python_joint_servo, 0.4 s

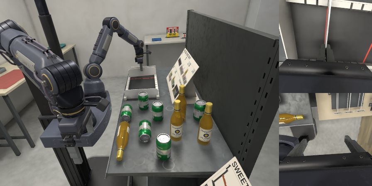R joints 27 -13 -13 102 -19 78 -38, 232 -468 276, 0 0 -100, 0 -100 0, 110. L joints 29 27 -24 87 0 51 -50, 371 562 88, 5 0 -100, 0 -100 0, 2. Torso joints 575. Base. Camera 439 -827 652, -6 86 -50, 100 3 -7
right.servo_j([0.468, -0.234, -0.227, 1.788, -0.326, 1.363, -0.662])
right.gripper.move(0.110)
left.servo_j([0.515, 0.473, -0.422, 1.510, 0.005, 0.895, -0.874])
left.gripper.move(0.002)
torso.move(0.575)
base.move(0.000, 0.000, 0.000)

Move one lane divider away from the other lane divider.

left.servo_j([0.527, 0.479, -0.422, 1.532, 0.006, 0.869, -0.886])
left.gripper.move(0.000)
